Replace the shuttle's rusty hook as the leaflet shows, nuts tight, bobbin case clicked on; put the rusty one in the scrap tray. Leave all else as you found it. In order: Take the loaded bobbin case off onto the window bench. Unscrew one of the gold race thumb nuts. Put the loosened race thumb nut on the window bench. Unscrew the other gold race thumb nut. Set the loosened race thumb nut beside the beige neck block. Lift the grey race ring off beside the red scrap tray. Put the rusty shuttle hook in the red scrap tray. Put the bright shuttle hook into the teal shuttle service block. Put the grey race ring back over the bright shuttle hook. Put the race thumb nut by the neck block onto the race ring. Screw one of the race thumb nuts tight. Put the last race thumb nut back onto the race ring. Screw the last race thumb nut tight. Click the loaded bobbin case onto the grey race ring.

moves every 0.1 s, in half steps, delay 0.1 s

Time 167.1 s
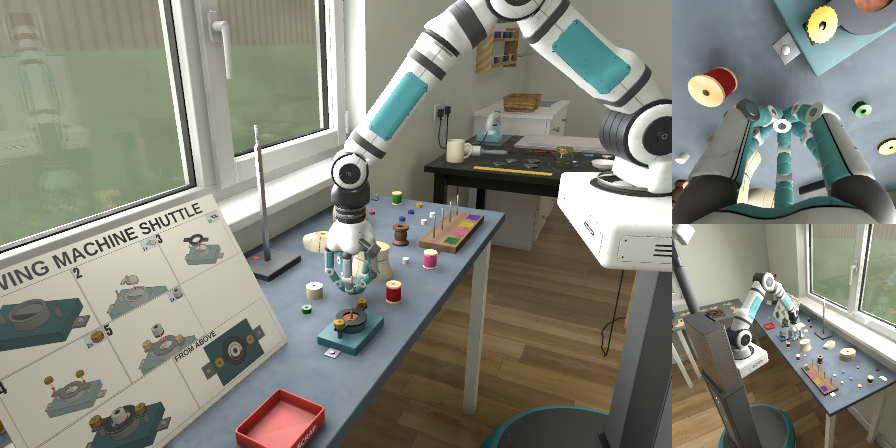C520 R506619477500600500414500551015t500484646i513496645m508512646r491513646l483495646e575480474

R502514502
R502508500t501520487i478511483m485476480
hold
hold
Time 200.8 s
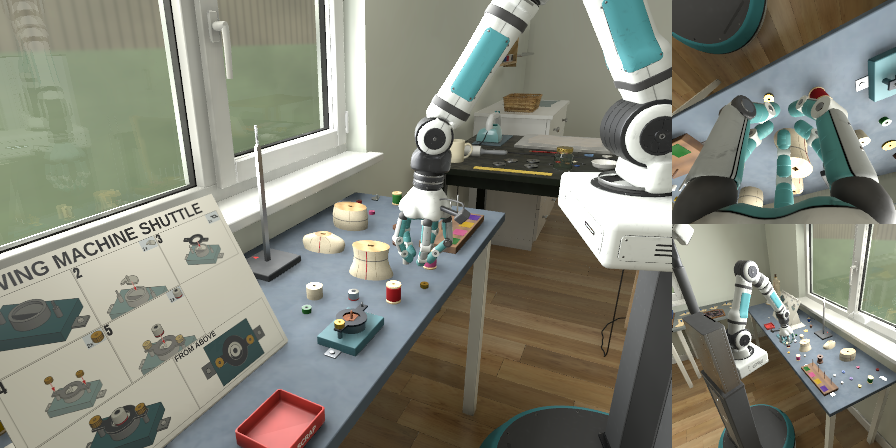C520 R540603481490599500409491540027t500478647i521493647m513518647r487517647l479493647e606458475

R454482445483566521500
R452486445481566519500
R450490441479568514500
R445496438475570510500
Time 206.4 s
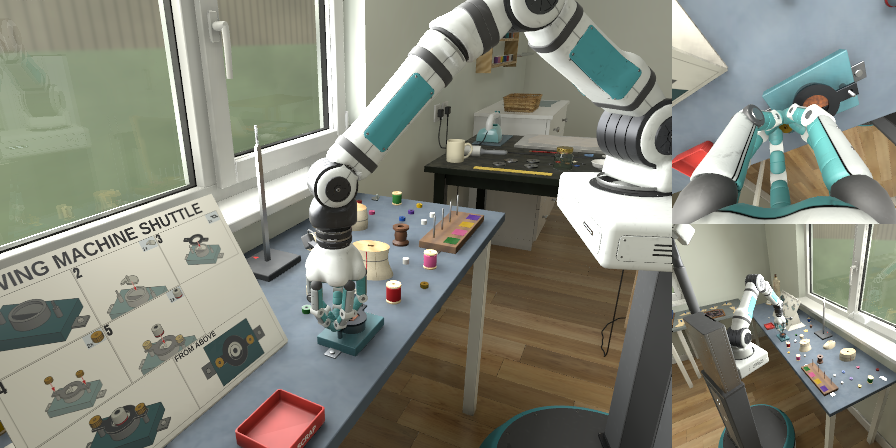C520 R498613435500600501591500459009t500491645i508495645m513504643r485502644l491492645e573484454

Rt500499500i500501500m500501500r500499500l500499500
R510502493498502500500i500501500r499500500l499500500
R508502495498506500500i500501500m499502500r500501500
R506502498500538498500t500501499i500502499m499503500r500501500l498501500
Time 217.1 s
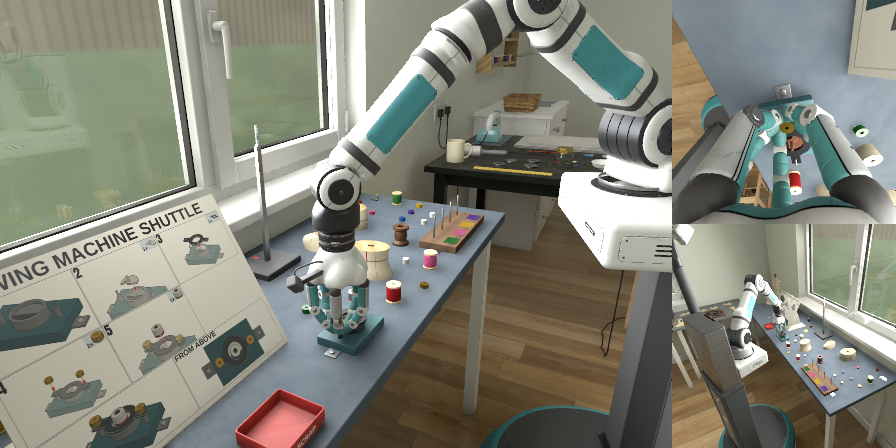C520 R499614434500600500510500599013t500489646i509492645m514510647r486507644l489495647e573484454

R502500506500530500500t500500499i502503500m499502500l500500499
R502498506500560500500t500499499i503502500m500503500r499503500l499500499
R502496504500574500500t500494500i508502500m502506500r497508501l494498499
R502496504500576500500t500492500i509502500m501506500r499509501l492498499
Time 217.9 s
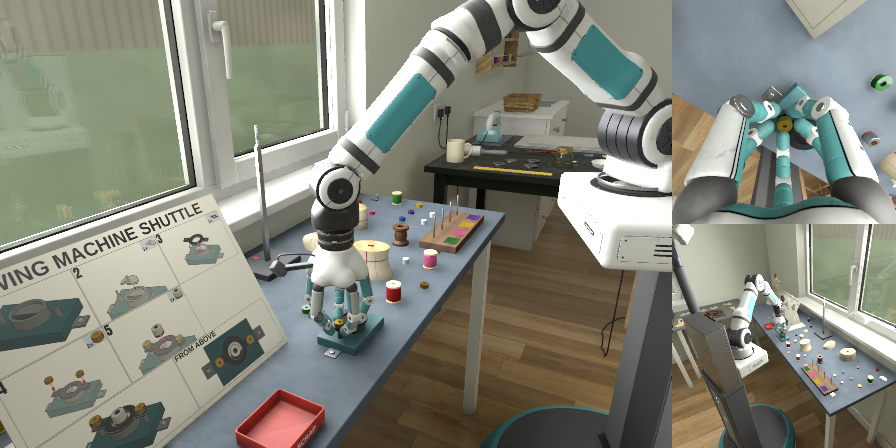C520 R499614434500600501566499575028t500478646i521494647m515514645r485518646l480493646e573484454

Rt500500501m498507502r501500500
Rt500503500i496501500m497502502r503498500l504501500
Rt500505500i495501500m496501502r504496500l505501500
Rt500506500i494501500m496500502l505502500
Rt500505500i494502500m495499501r503496500l505502500
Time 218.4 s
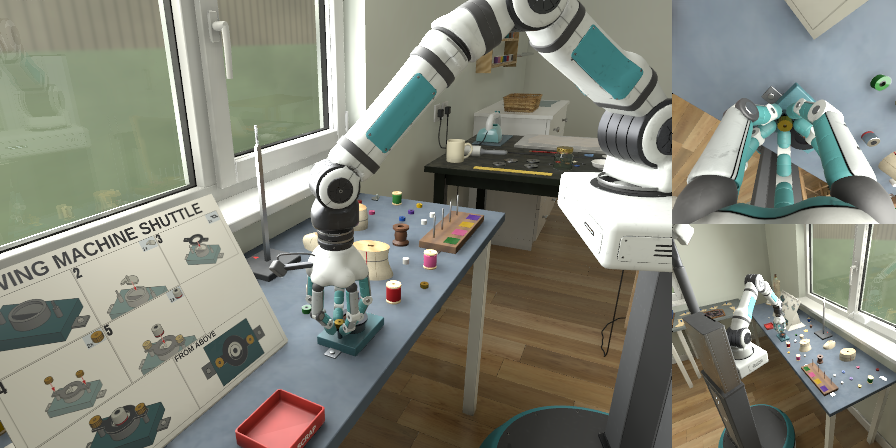C520 R498613434500600501566499575021t500483647i517495647m514514646r489515647l483494647e573484454

R504502502500498500500t500505500i494502500m495498501r501500500l505502500
R504502500498492500500t500506500i494502499m494498500r500500499l503501500
R504502500498460500500t500501499i499501499m493497499l501500499
R504502502500422500500t500503498i494502497m494498497r504495497l505501497
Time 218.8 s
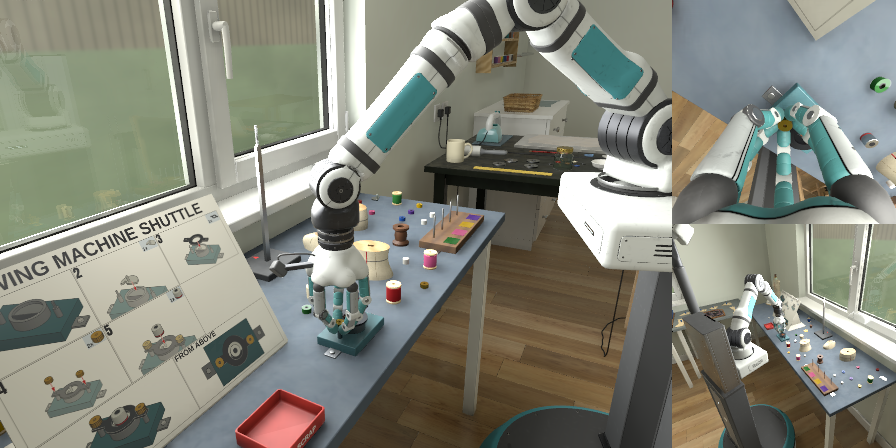C520 R498613434500600500561500579017t500488648i513496648m512512648r488515647l486496648e574484454

R504500502500400500500t500507495i488503493m492491493r510490494l511504494
R504500502500394500500t500512493i483504490m489486489r515488491l517507490
R504500504500394500500t500513493i481504488m488484488r519490490l518507489
R502498504500394500500r521494491
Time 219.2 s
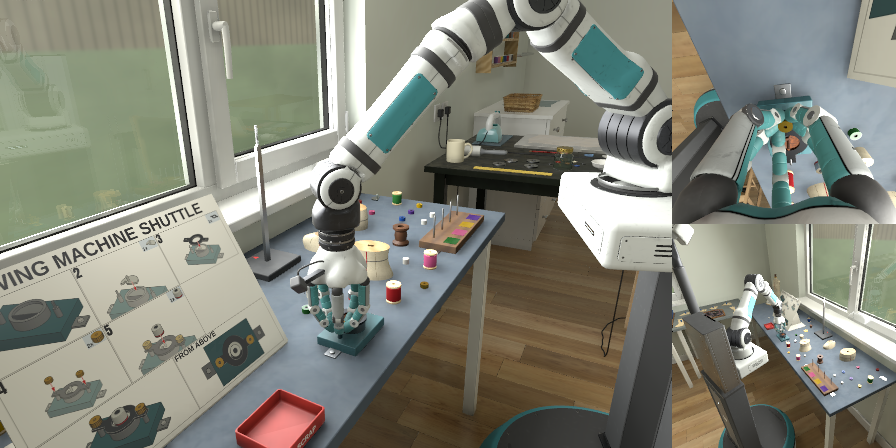C520 R499614434500600500493500600014t500489646i512497647m512511647r484507646l488495646e574484454

R500498504500394500500t500510494i481503488r523498491
R498498506500394502500i481503489m486489490r521503495l512508492
R496498506500394502500t500509494i481502489m485490490r520503495l512507491
R496498504500394502500i482501489
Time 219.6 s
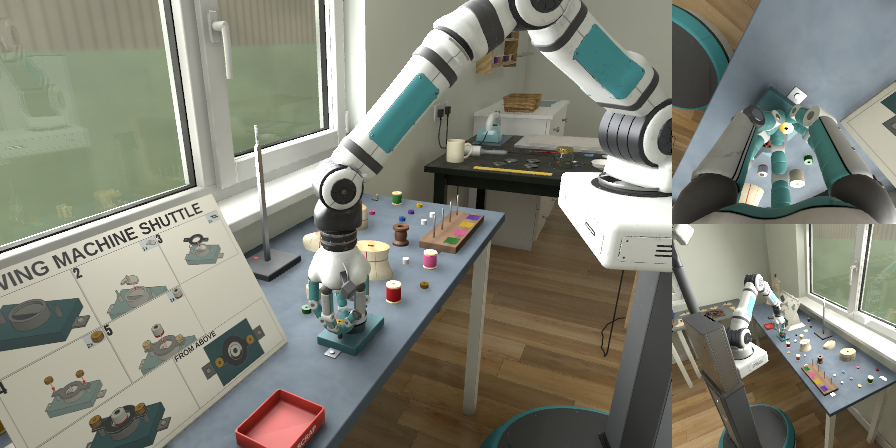C520 R500614434500600500418500557009t500491645i511497647m513508646r487503644l492493645e574484454

R494498504500394500500m484489489
R492498503500394500500i481500489l512509491
R492498503500394502500t500509495i480500488m484488489
R492498503498392504500i484505490m484487488r522503494l510510493
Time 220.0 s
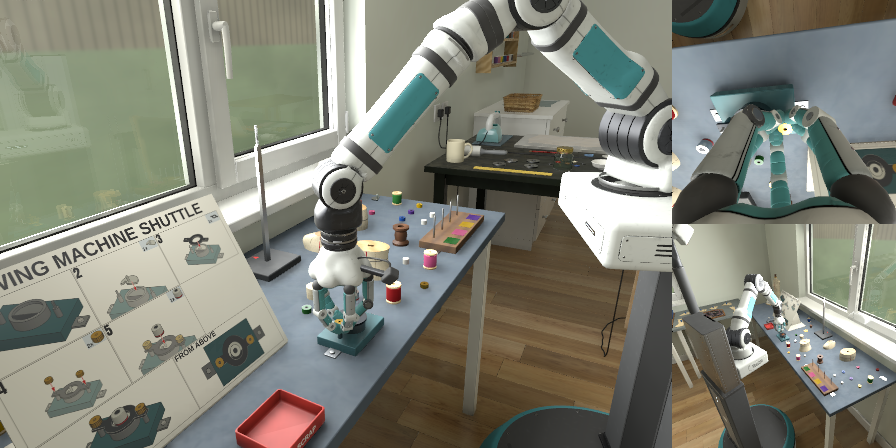C520 R500614434501600500400501492010t500491645i509497646m511508645r485503644l493490645e574484454

R490500501498392502500i484506489m485490490r523501493l512510492
R490500499500394502500m485491490
R490500499498394502500t500508495i485506489m486491490l511509492
R492500495498394502500i486506490m487491491r516495492l512510491
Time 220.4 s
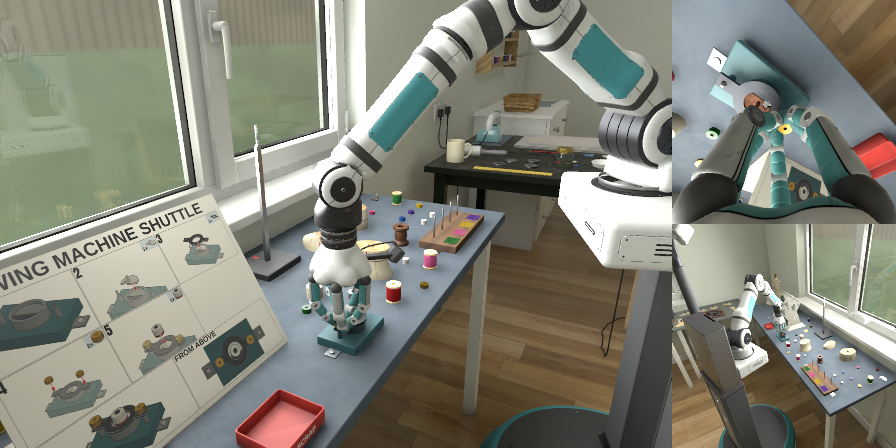C520 R500614435501600500436501423009t500492645i507495645m511506645r485504644l492492645e574484454

R491500493498394502500
R493500492498394502500
R493500492498394504500
R493500490498392504500
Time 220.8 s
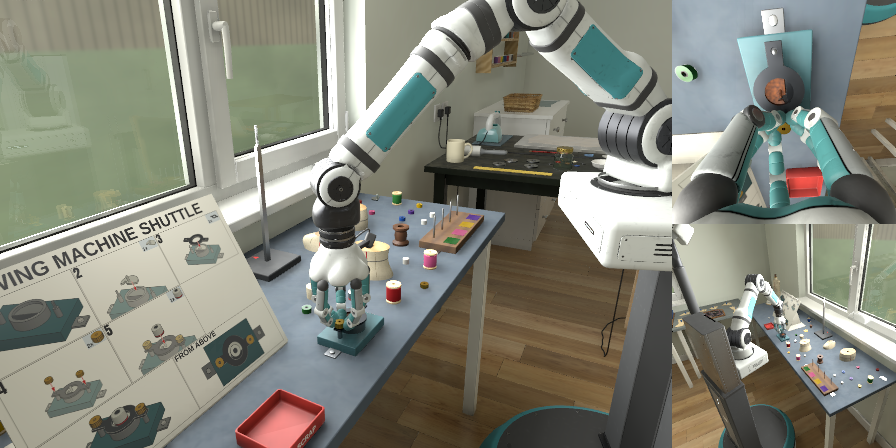C520 R500614436502600500510500400010t500491645i512502646m510509646r483501643l493491645e573484454

R495500488498392502500
R497500488498392502500
R499500490498392502500
R501498492498420502500t500511494i481492491r516499495l512514491
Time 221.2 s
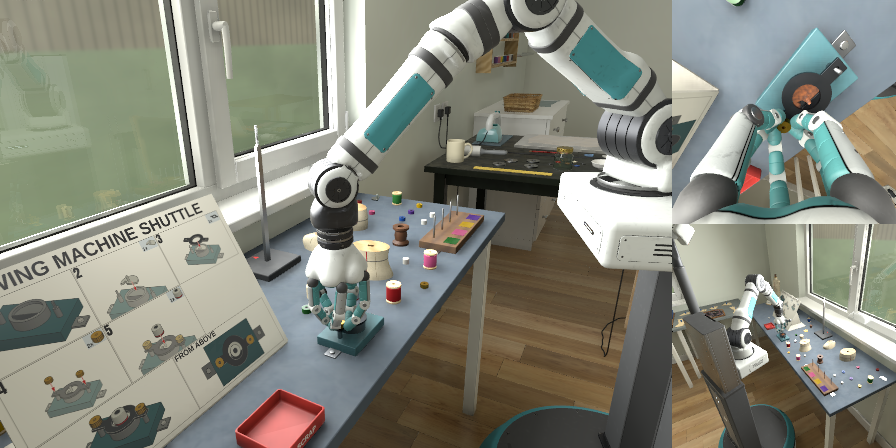C520 R499614435501600500578499438012t500489646i512509644m504515647r485500643l493489645e573484454

R503498492498464502500
Ri483495492m492484490r514499495l512513491
hold
Ri485497492m493484490r512497495l512511491
Rt500505498i493499497m497492496r505498498l506506497
Rt500499500i500499500m500499500r501500500l500501500
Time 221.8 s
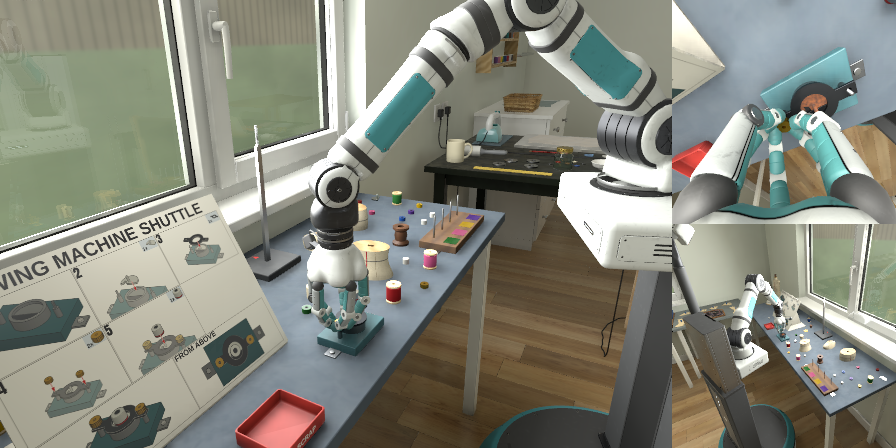C520 R499614435501600501591500459012t500489646i511508644m505514647r485500643l493489645e573484454

Ri501499500m500501500r500501500l499500500
R504500494498502500500t500500499
R504502498498530500500t500501499i500500499m501501499r499501500l500501499
R502502500500572500500t500501499i500500499r499502500l500500499
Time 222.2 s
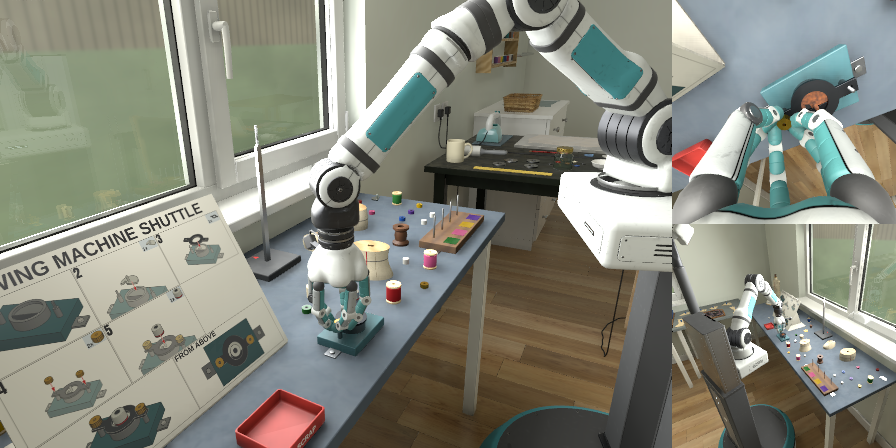C520 R499613434501600500591500459016t500485647i514507645m505516647r484501643l490488647e574484454

R502500500500598500500t500497499i504498499m504503500r498505500l496500499
R504500500498604500500t500495499i507494500m505502500r501510502l494502499
R502500500498604500500i508493501m505501500r503511502
R502498502500604500500t500497500i503490502m504499500r504509503l495505501
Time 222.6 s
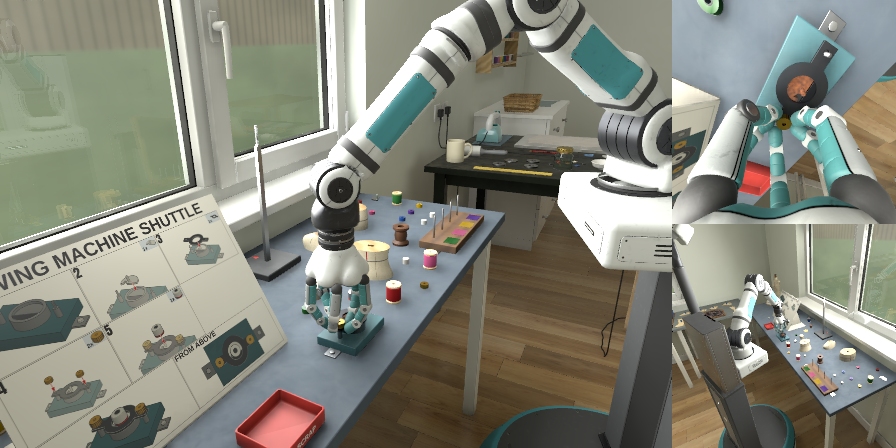C520 R499614434500600499538499408022t500481646i519503645m509518647r484508644l485489646e573484454

R502498502500604500500i500493502
R504498504500604500500r502503501l498503501
R506500504500604498500t500497502i499498500
R504500502500604500500i499499500r501501500l500501500
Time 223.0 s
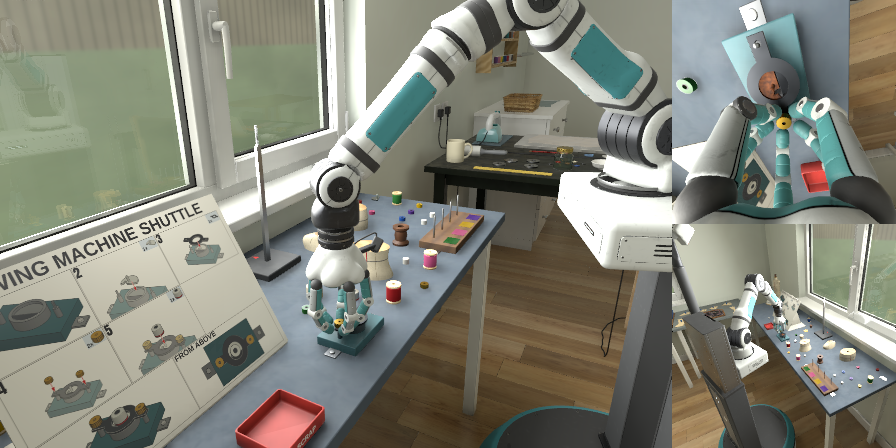C520 R499613434500600500461500408024t500481646i520495647m512517647r488515647l481493647e574484454

R502502502500604500500t500497502r500501500
R504502502498604500500
R504502502498604500500
R504502502500606500500t500497502
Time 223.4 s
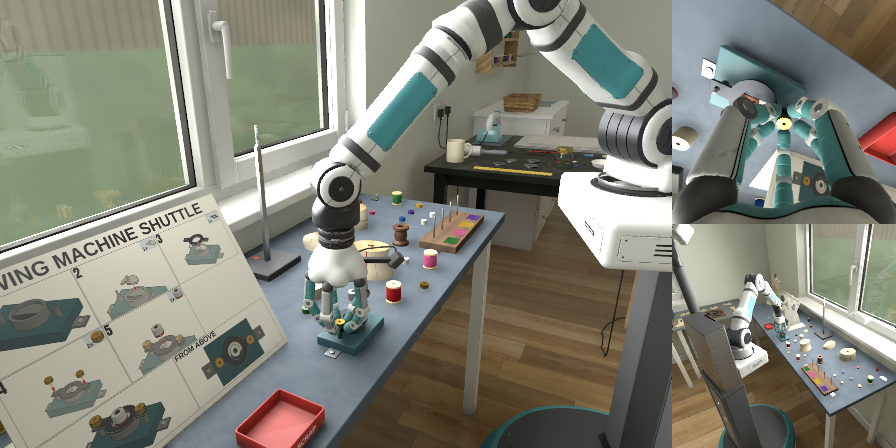C520 R499613435499600500411499454024t500481646i520494647m512517647r488516647l481494647e574484454

R504502502500606500500
R502502502498604500500t500499500
R504502502498604500500t500501499l498497501
R504502502500604500500
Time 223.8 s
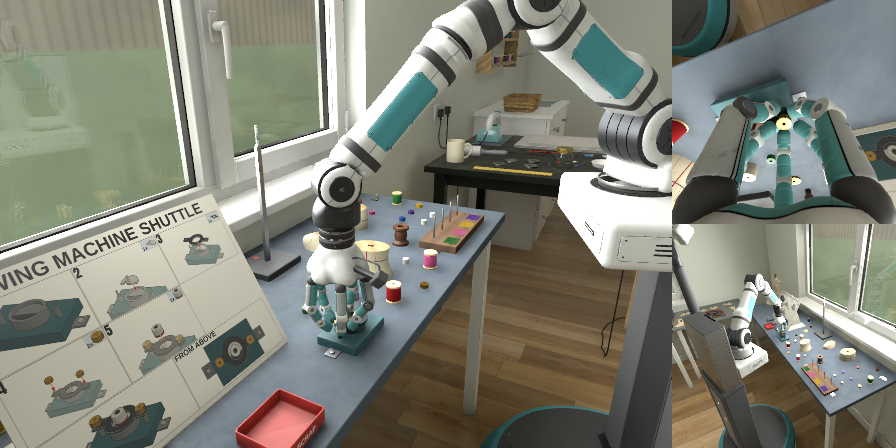C520 R499613435499600500405499532026t500478648i520494647m512517647r488516647l481497646e574484454

R504500500500604500500l498495501
R504500502498604500500l498496502
R506502502498604500500r497497500l498496502
R508502501500604498500r496496500
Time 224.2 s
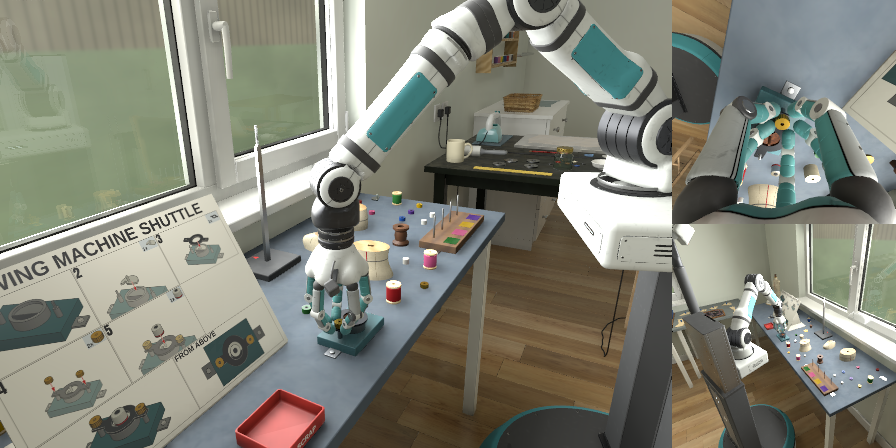C520 R498613435499600500465499594025t500479647i520494647m512517647r494519646l481493646e574484454

R504500502500604500500r494498501l499500500
R502500502500604500500r493499501l500502499
R502500502500604500500r493499502
R502500502500584500500
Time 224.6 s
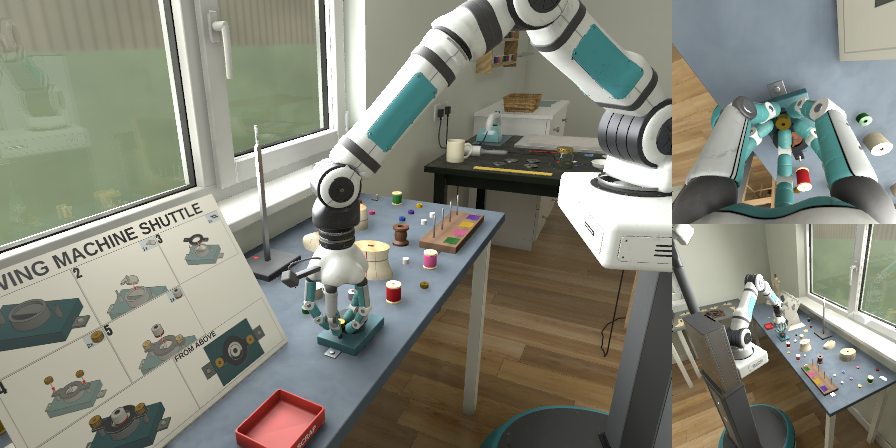C520 R499613435500600501533499594025t500479647i520494647m513516647r489515645l480492647e574484454

R506500502500544500500r496501502l500501500
Rm496502500r497502502
hold
Rm494504500r497503502
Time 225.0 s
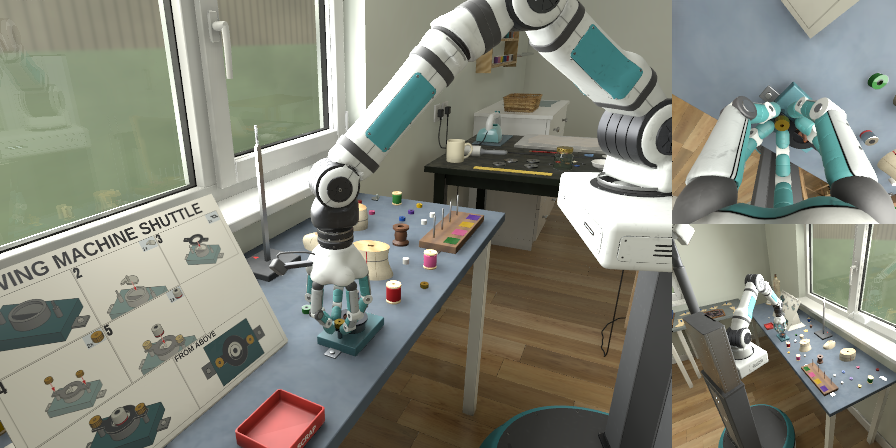C520 R498613435500600501567499574025t500479647i520494647m517512646r487514646l480493647e574484454

Rt500504499i497501500m492502500r501500501l503501500
Rt500506500i495501500m495500501r505497500l505501500
R502500502498498500500m497498501
Rt500505500i495502500m498498501r505497500l505502500
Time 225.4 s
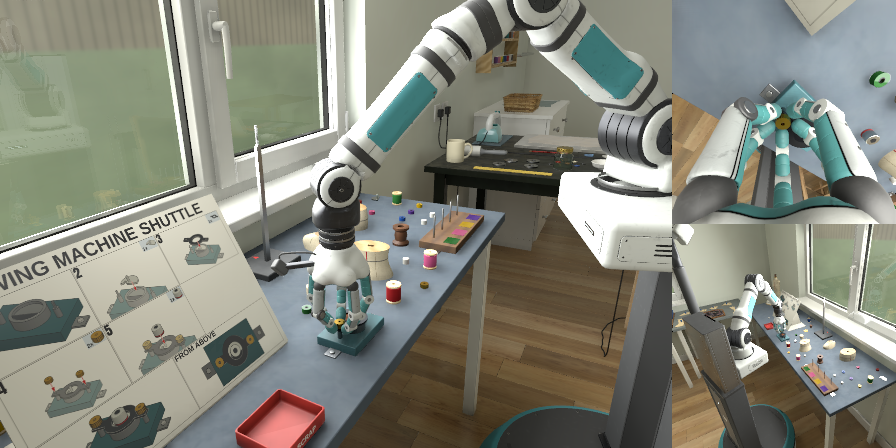C520 R499613435500600501567499574020t500482647i518494647m511514646r487514647l482494647e574484454

R502502502500498500500t500499500i495502500m501501501r502500500l505502500
R502502502500496500500t500499499i495502499l500500499
R502502502500476500500t500505497i496501497m498497498r505496497l505501497
R502502502500436500500t500509496i491502494m495493496r507492494l509503494
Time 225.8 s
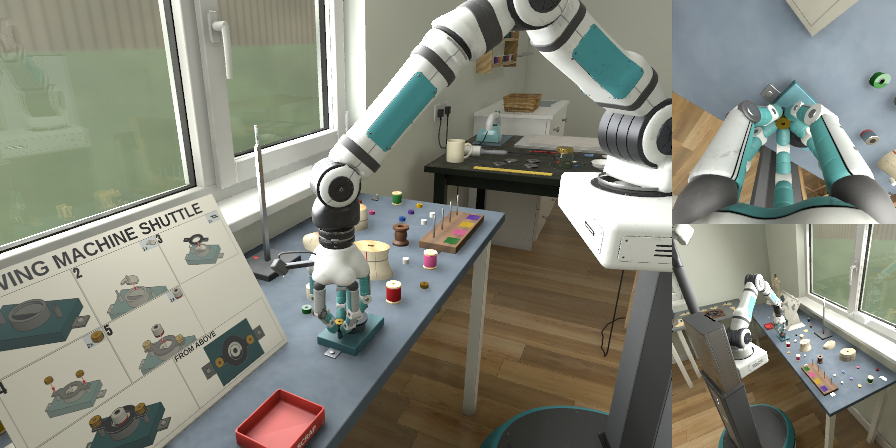C520 R499613435500600501564499577017t500483647i514496648m509512646r489512647l484495647e574484454

R502502502500406500500t500511495i488503492m493490494r510489492l514505493
R502500504500394500500i487503492r512491492l512505493
R502500504498392500500i487502493r515494493l511504494
R502500504498394502500i487500494r519497493
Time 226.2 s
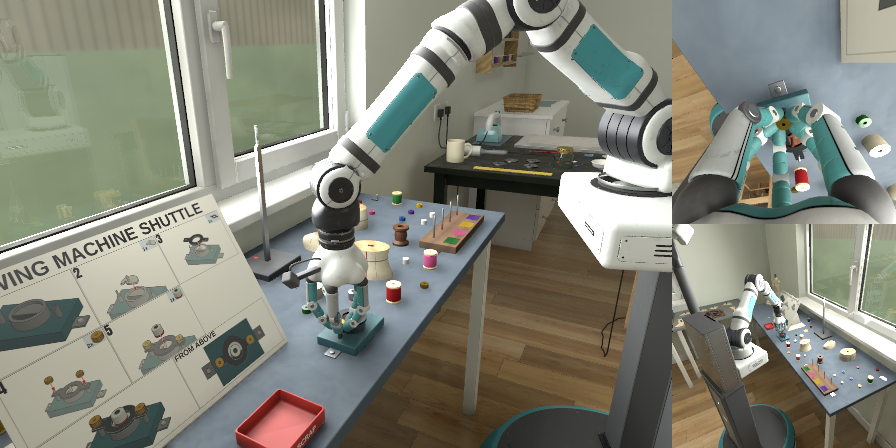C520 R499613435500600501511499599014t500485646i514498646m508511645r485507646l487495646e574484454

R502500504500394502500r521500493
R500498506500392500500i487498493m492491493r522502494
R500500506500392500500i487499493r511496495l508508494
R500500504500392502500
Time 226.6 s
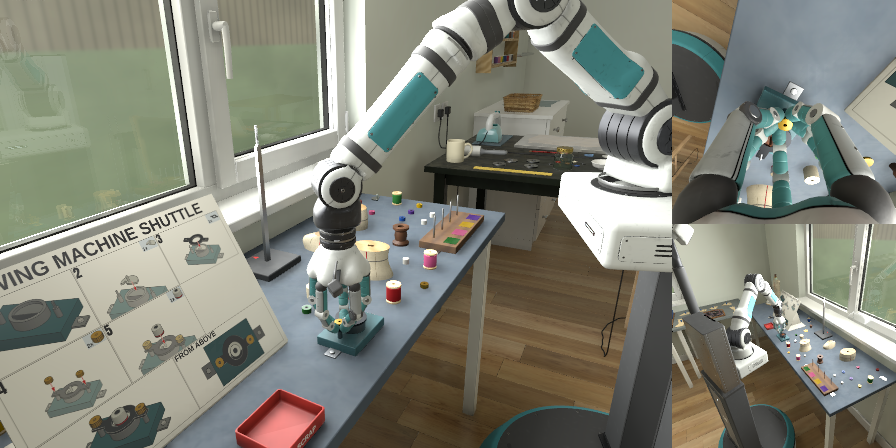C520 R499613435500600500437500578012t500487646i514496647m511511646r489506645l489493645e574484454

R500500504500392502500i487502494r508494495l507510495
R500498504500394500500
R500498504502394500500
R500500504502394502500
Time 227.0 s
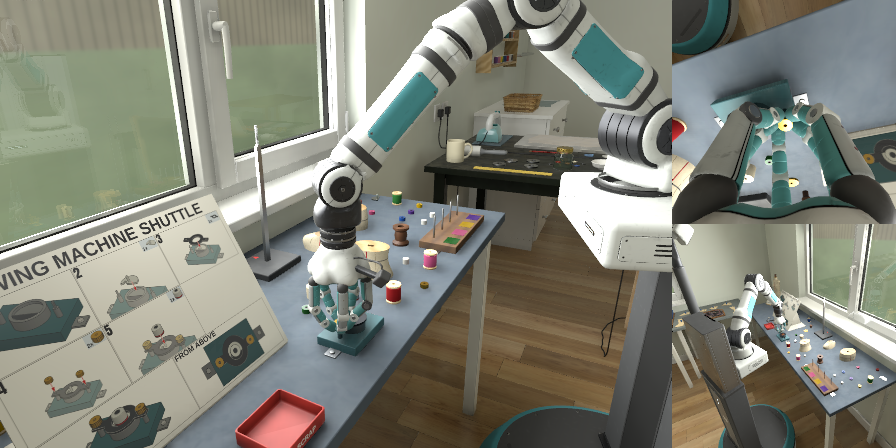C520 R499613435500600499400500510012t500487645i514497647m510512646r487504645l490492645e574484454

R500498504500394500500
R498498504500392500500
R498500504500392502500t501506497i489500494m493489493r512493493l508509494
R500500502500394502500
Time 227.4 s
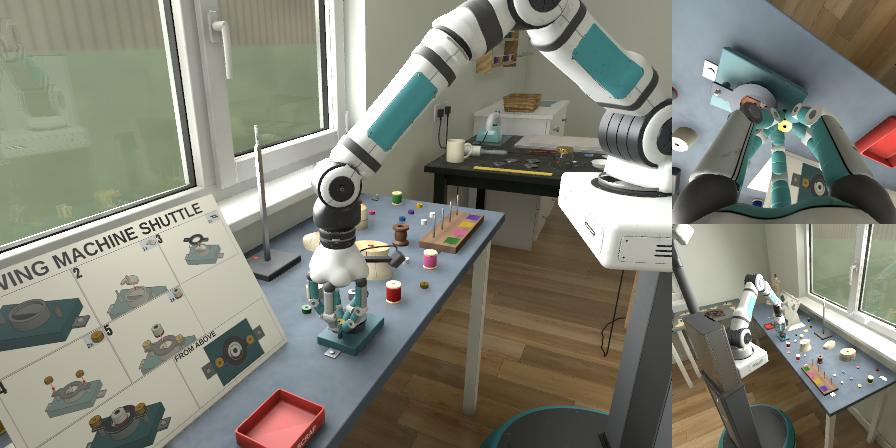C520 R499613435500600499430500428012t500488645i513498646m509512646r486505645l489493645e574483454

R500500502500394500500
R500500502500392500500t501505497m491490493r510493493
R500500502500394502500
R500500502500394502500t501505498i489499494m491489493
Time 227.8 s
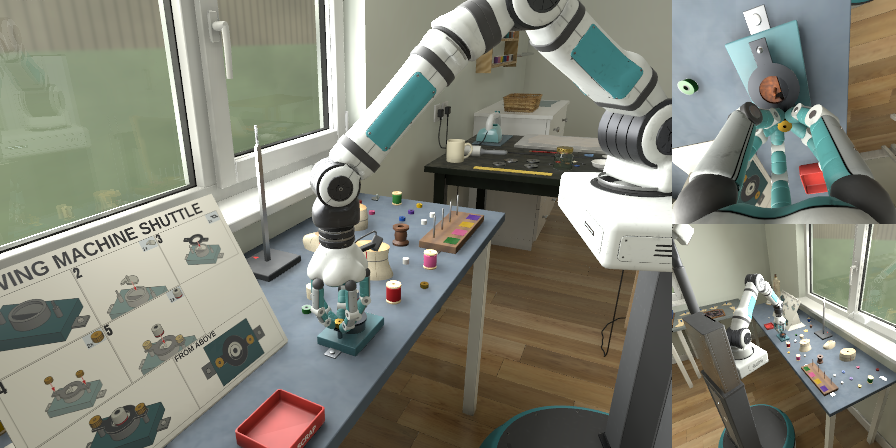C520 R499613435501600499493499400012t500488645i513499646m509513646r486504645l489494645e574484455

R500500502500392502500t501505498i488495494m493488493r512494494
R502500502500394502500t501505498i487491495r512495494l508511494
R502500502500394500500
R502498502500406500500t501506497i487486496r512497495l506516494
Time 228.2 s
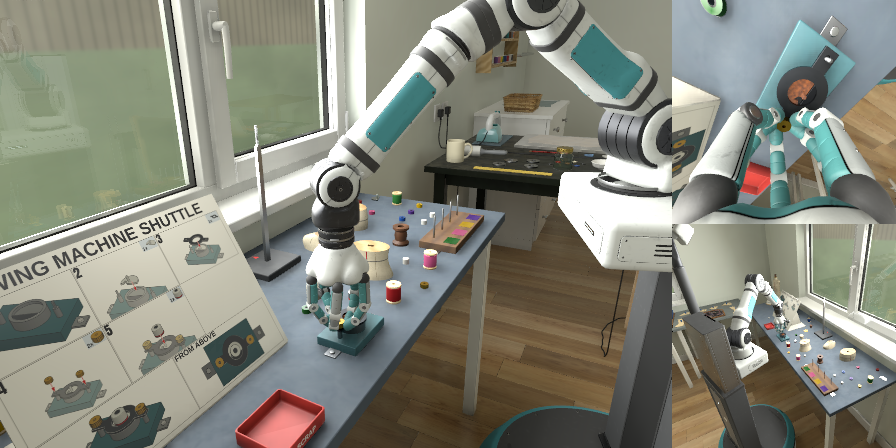C520 R499613435500600500566499425012t500487646i514507645m507512646r485502644l490490645e574484454

R502500502500446500500
R504500502500482502500t501506497i490493495m495488493r513496494
hold
R504500502500498500500
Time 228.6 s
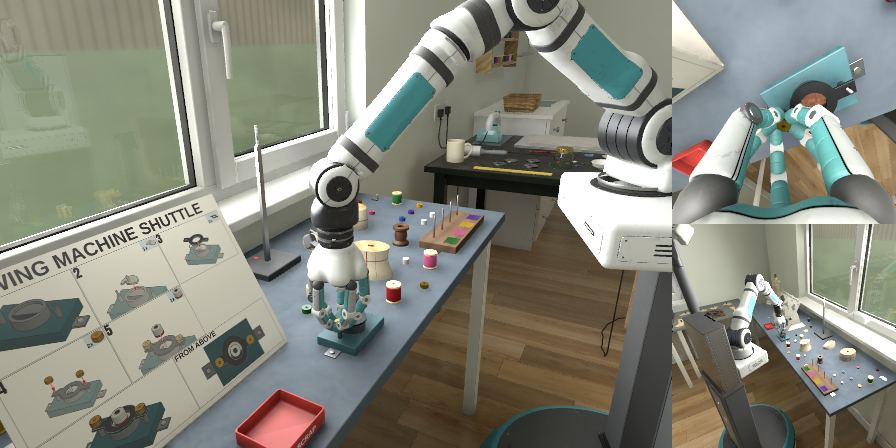C520 R499613435500600500591500459013t500487646i512498646m506513646r485503644l488493646e574484454

Rt501506497m496486493l509513493
hold
Rt501504498i493499497m497491495r507496496l507506495
Rt500501499i498500499m499498499r502499499l502502499
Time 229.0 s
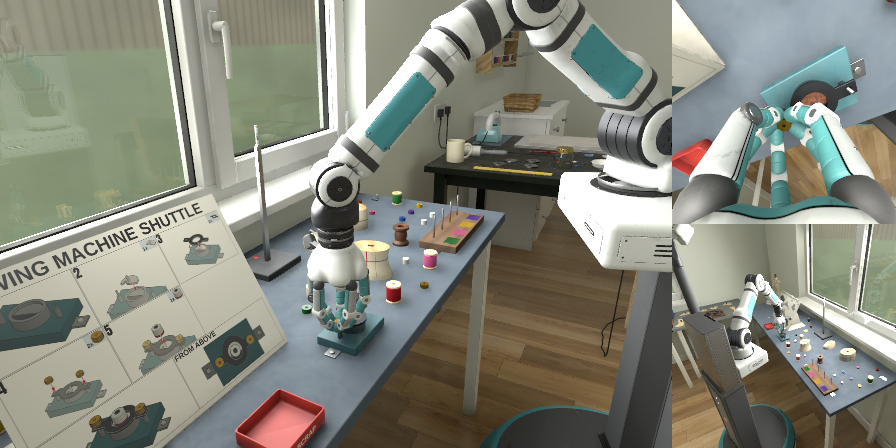C520 R499613435501600500591499460013t500487646i513496646m507513646r486504644l487494646e574484454

R504500504500500500500t500500499i500501500m500501500r499500500l500499500
R504500502500502500500t500499500i501500500r500501500l499500500
R504500502500516500500m500501500r500501500
R504500502500554500500t500499500i502499500m500501500l499500500
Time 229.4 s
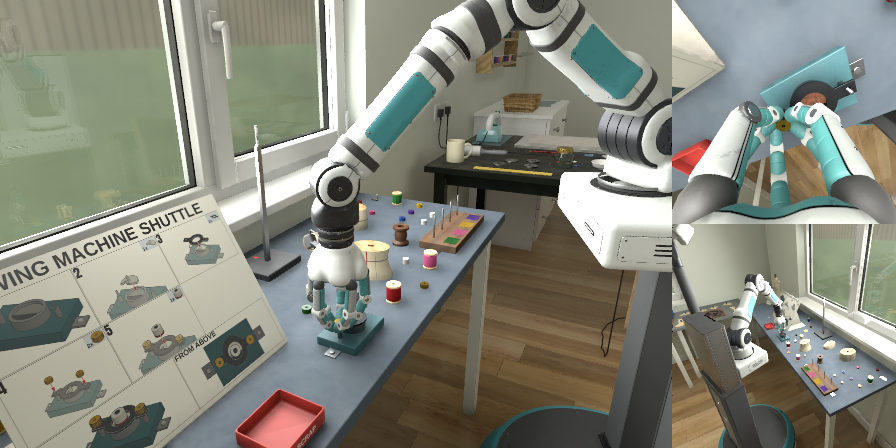C520 R499613435501600500591499459016t500485646i513497646m508514646r484504645l486492646e574484454

R502500502500590500500t500497499i505498500m502503499r499503499l497500499
R502500502500602500500t500495499i506498500r498504499l496499499
R502498502500604500500t500497500i507499501m501502500l498500499
R502498502500604500500i506499501r499501500l499500500
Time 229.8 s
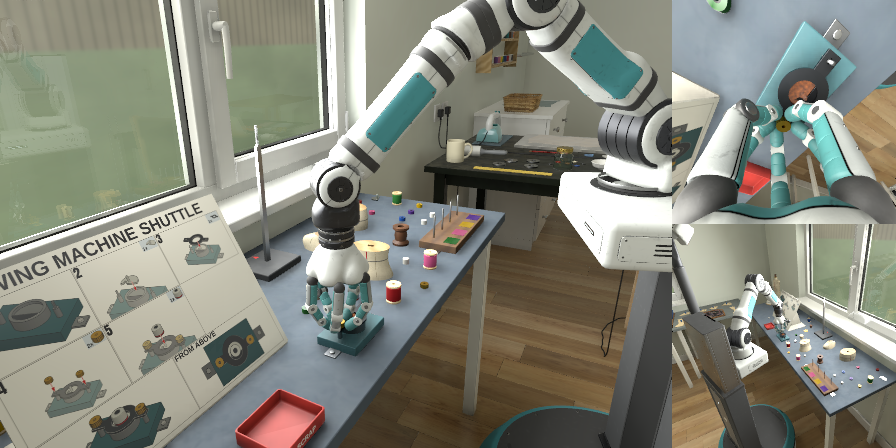C520 R499614435500600500546500411022t500481646i516495645m509516645r482508644l483492645e574484454

R502498502500604500500
R508500503500604498500i503500501
R516500503500606498500i500500501
R522502498500606496500i497503500
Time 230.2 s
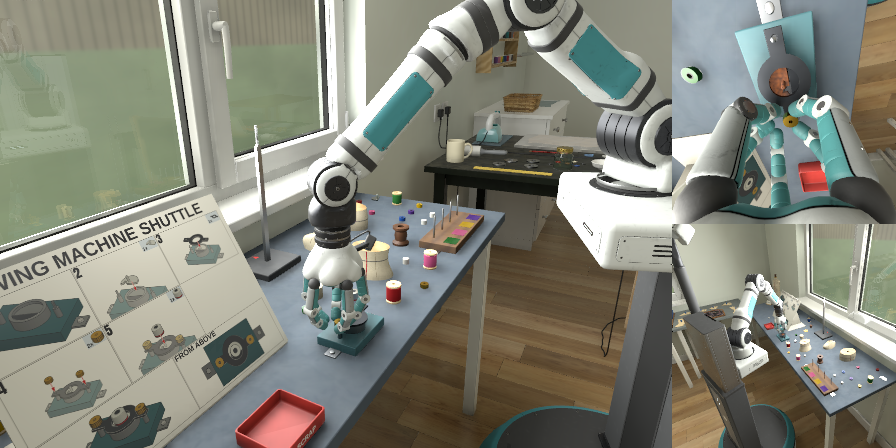C520 R496613435498600500479499402024t500481646i523492646m510517646r482508645l483492646e573484455

R510500497500606498500i497502500
R500500500498606500500
R498500502498606500500
R502500502500604500500t500498501i499500500
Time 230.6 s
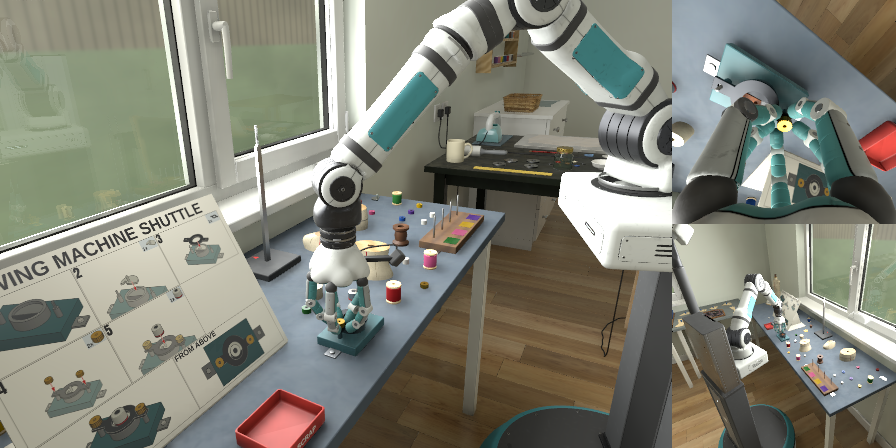C520 R499613435500600500415500447023t500482646i519495646m509517646r482508645l483492646e574483454

R502500502500604500500
R502500500500604500500
R502500502498604500500
R502498502498604500500
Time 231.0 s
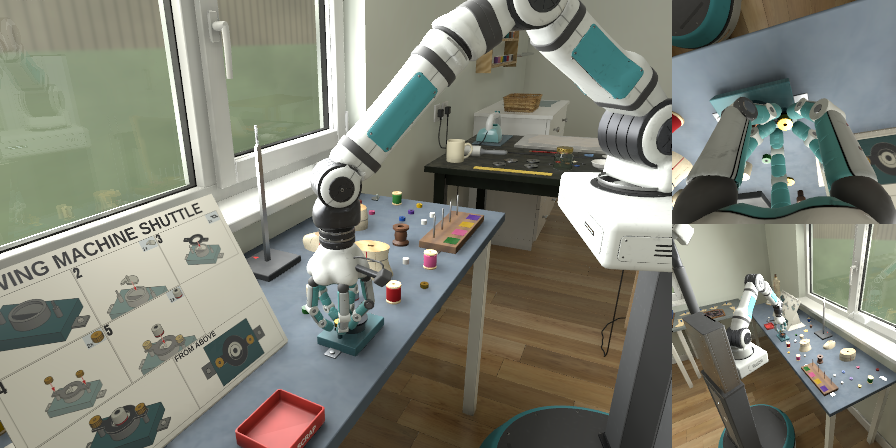C520 R499613435500600501403500524024t500481647i518495646m509517646r482508645l483493645e574484454

R502498502500604500500t500501500l499499501
R502498500500604500500l499499501
R502498500500604500500
R502498502500604500500t500499500r501501500l499499501
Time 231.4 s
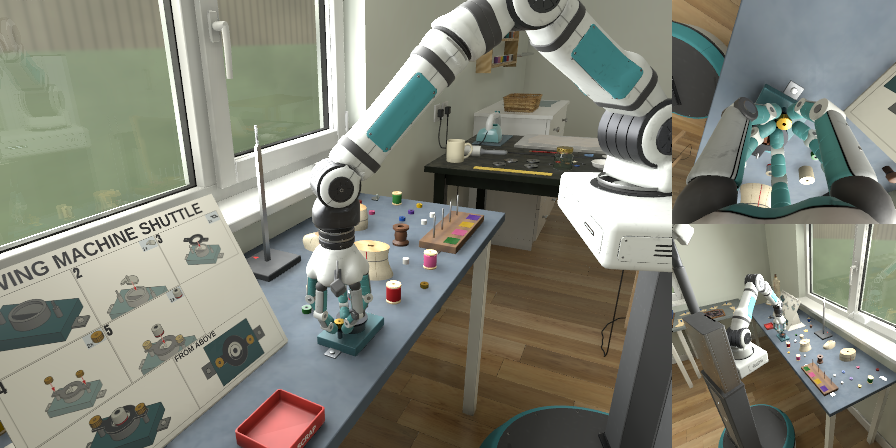C520 R499613435500600500449500586023t500481647i518495646m509517646r482508645l483492645e574484454

R502498502500604502500m501500500
R502498502500604502500r501502501
R502498500500604500500
R502498502500596500500l500501500
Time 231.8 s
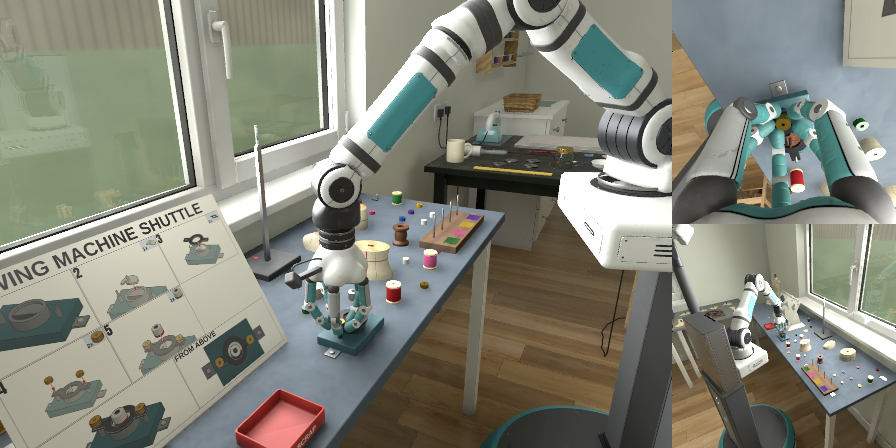C520 R499613435500600501526500597024t500480647i518495646m511516646r483509645l483492646e574484454

R504500502500560500500
R506500502500522500500m496502500
Rm494503500
Rm493504500
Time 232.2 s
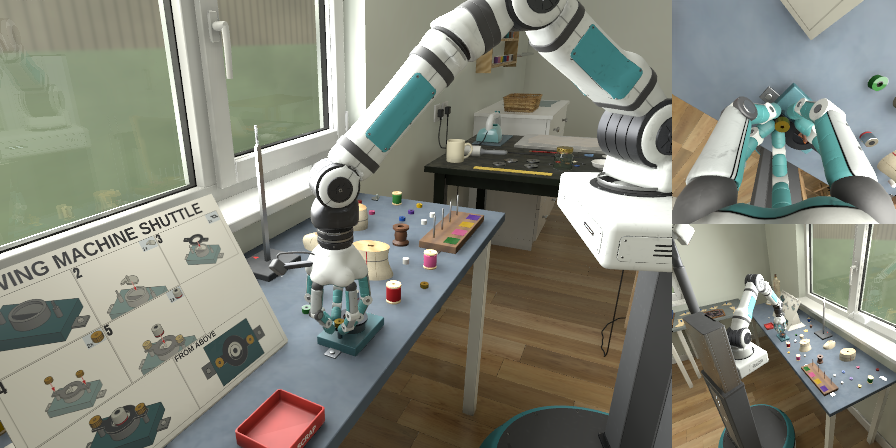C520 R498613435500600501567500575025t500480647i518495646m517513646r483510645l482492646e574484454

Rt500502500r506505501l500502500
Rt500505500i496501500m492500500r508502501l503503500
hold
R506500502500498498500t500505500r502502500l504502500
